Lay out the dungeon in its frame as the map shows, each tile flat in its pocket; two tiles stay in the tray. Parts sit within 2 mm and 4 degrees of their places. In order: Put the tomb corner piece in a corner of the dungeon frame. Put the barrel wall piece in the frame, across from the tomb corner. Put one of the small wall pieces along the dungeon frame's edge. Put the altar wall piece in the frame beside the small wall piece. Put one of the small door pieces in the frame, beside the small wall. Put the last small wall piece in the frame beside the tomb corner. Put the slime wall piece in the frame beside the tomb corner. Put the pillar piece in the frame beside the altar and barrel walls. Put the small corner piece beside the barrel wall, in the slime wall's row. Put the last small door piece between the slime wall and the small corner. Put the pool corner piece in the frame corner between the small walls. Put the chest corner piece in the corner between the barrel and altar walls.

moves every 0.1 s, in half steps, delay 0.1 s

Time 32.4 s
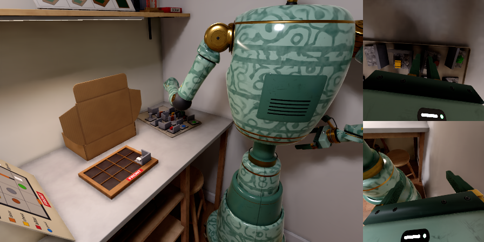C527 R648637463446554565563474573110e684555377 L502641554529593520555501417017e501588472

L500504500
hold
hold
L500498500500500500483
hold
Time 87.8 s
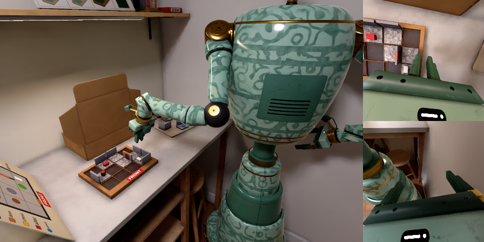C527 R648637462446554565563474573110e684555377 L450629456473593524570502572017e530577411

L520502575490536495500e461508520
L522502577490538495500e459510524
L524500575492538496500e459508524
L528500574494538498500
L530502574494538498500
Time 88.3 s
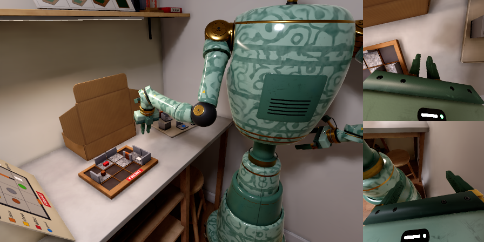C527 R648637463446554565563474573110e684555377 L455630476483596522589505544017e519579416

L532502574494538496500
L536500572496536496500
L540500568496536496500e468510532
L544500567496538496500e470510536
L546500567498538496500e472508536
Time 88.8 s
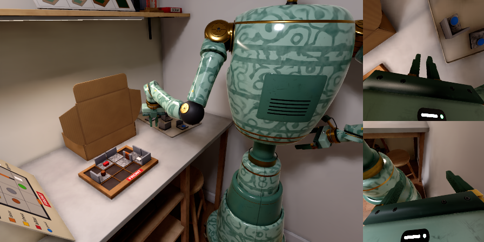C527 R648637462446554565563474573110e684555377 L465630496495598521600504508017e508581425

L550500565498538496500e474506537
L555502563500538494500e476508537
L559500563500538494500e480510539
L561500561502538496500
L565500560502538496500
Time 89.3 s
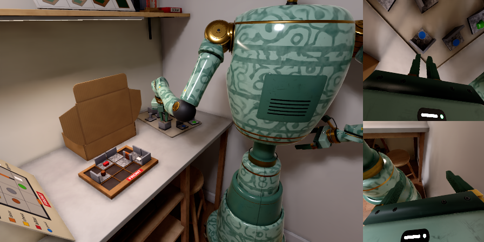C527 R648637462446554565563474573110e684555377 L478630512505598520597500477017e503583434

L569500556502538494500
L571500556504538494500
L573500556504538494500e501516548
L575502554504536494500
L575504554506536494500
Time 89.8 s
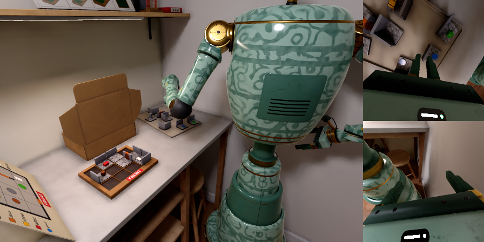C527 R648637462446554565563474573110e684555377 L496631527515597519583498445017e500585445

L575508552508536496500
L568508544508536494500
L556508535506534494500e516512537
L537506524506524496500e513508525
L521504513504514498500e507504512
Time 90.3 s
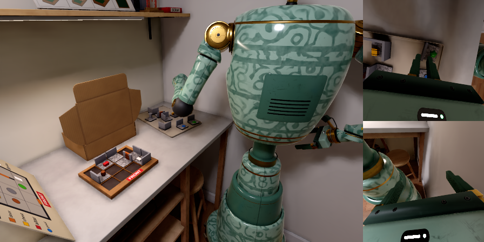C527 R648637463446554565563474573110e684555377 L514633539525595518561499421017e503589457

L508500504502508498500
hold
hold
L500500500
hold
hold
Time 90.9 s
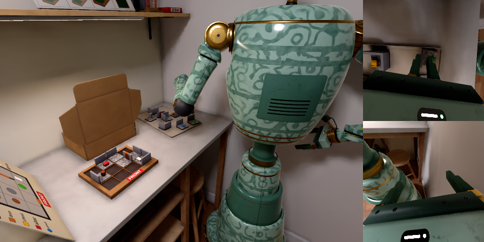C527 R648637463446554565563474573110e684555377 L517633541528594518555499416017e503589459

L500506500502498500500
L502514502
L502524502502496500500
L500530502
L500534500
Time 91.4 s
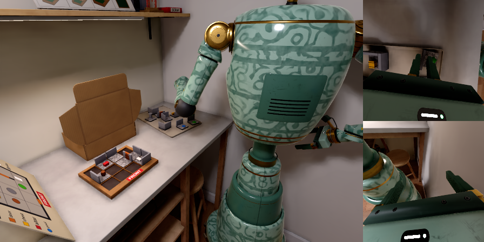C527 R648637463446554565563474573110e684555377 L517638542527594519557500418017e506590458

L500528500
L500520500
L500512500
hold
hold
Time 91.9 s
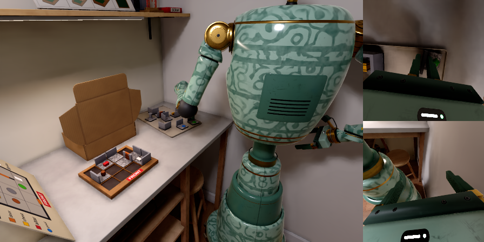C527 R648637463446554565563474573110e684555377 L517643542527594519557501418017e507591458

L500498500500500500483
hold
hold
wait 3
L500490498
L500478498e500500498
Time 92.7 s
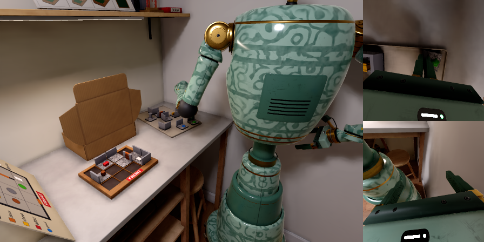C527 R648637463446554565563474573110e684555377 L517643542527594520557501418006e507591458

L500458500
L500442502500498500500
L494436500500494500500
L486444495500486500500
L473462488500476500500e491494483
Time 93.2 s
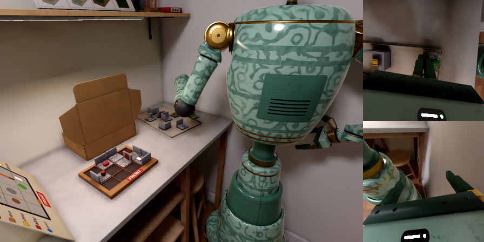C527 R648637463446554565563474573110e684555377 L517631542527594520558501419006e503589458

L463480484500468500500e501498474
L455490481500464500500e506498468
L447496477500462500500e506498466
L445500477500460500500e508500466
L447500475498462500500e510500470
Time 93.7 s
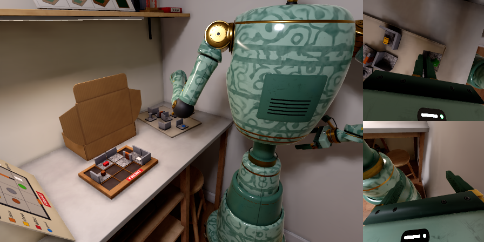C527 R648637463446554565563474573110e684555377 L507625537520594527579501438006e503588451

L449498475498462500500
L449498475500462500500
L447500473500460502500
L449500473500462502500
L452500471500462500500
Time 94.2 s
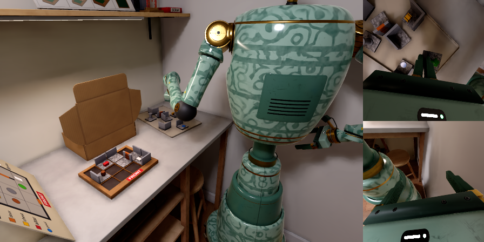C527 R648637462446554565563474573110e684555377 L493625531510594532595500470006e505588444

L454498471500462500500e517502483
L454500469500462500500e521504485
L454498467500462502500
L456498465498462502500
L458498466498460500500
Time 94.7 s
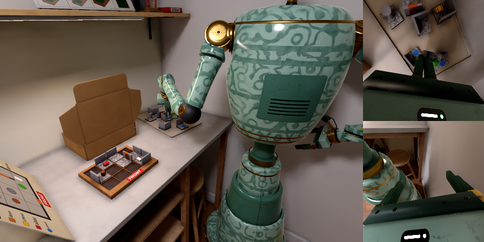C527 R648637463446554565563474573110e684555377 L480625523498594534600501504006e510588439

L460500464500460500500
L460500464500462500500
L462500462500462500500
L464498460500462500500e520504493
L466498458500462502500e522504493
